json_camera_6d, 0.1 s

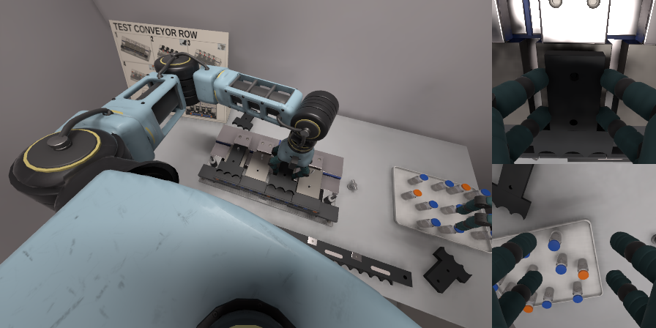R 484 129 330, 0 44 90, -86 -46 23, 58, tips 19 -37 131, 19 37 131, -19 37 131, -19 -37 131. L 124 10 495, 0 43 90, 95 29 -14, 37, tips 19 27 130, 19 -27 131, -19 -27 131, -19 27 131. Base. Camera 550, 0 -44 -90
{"right": {"position": [0.484, 0.129, 0.330], "rotation": [-0.517, 0.770, -0.375, -0.856, -0.465, 0.227], "gripper": 0.058, "thumb": [0.019, -0.037, 0.131], "index": [0.019, 0.037, 0.131], "middle": [-0.019, 0.037, 0.131], "ring": [-0.019, -0.037, 0.131]}, "left": {"position": [0.124, 0.010, 0.495], "rotation": [0.325, -0.852, 0.410, 0.946, 0.292, -0.143], "gripper": 0.037, "thumb": [0.019, 0.027, 0.130], "index": [0.019, -0.027, 0.131], "middle": [-0.019, -0.027, 0.131], "ring": [-0.019, 0.027, 0.131]}, "base": [0.000, 0.000, 0.000]}

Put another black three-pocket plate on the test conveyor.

{"right": {"position": [0.484, 0.129, 0.330], "rotation": [-0.517, 0.770, -0.375, -0.856, -0.464, 0.228], "gripper": 0.057, "thumb": [0.019, -0.037, 0.131], "index": [0.019, 0.037, 0.131], "middle": [-0.019, 0.037, 0.131], "ring": [-0.019, -0.037, 0.131]}, "left": {"position": [0.124, 0.014, 0.500], "rotation": [0.325, -0.852, 0.410, 0.946, 0.292, -0.144], "gripper": 0.022, "thumb": [0.019, 0.006, 0.123], "index": [0.019, 0.009, 0.115], "middle": [-0.019, 0.008, 0.115], "ring": [-0.019, -0.008, 0.115]}, "base": [0.000, 0.000, 0.000]}
